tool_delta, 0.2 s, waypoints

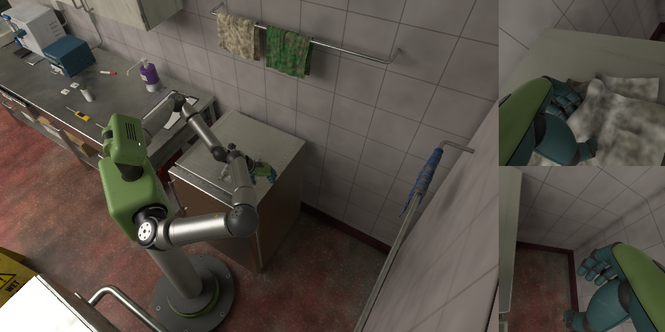R -38 1157 839, -1 100 -6, 91 4 41, 50, tips 15 14 124, 21 80 125, 4 80 125, -12 80 122, -27 82 109. L -133 1387 1064, 1 100 0, -89 0 -46, 43, tips 15 -21 124, 21 -80 125, 4 -78 125, -12 -72 122, -28 -74 109. Camera 2253, -6 78 62, 100 8 0

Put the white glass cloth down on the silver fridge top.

R500500500500500500501t500500500i500500500m500500500r500500500l500500500 L499503505498500500501t500502500i500501500m500502501r500499500l500499500
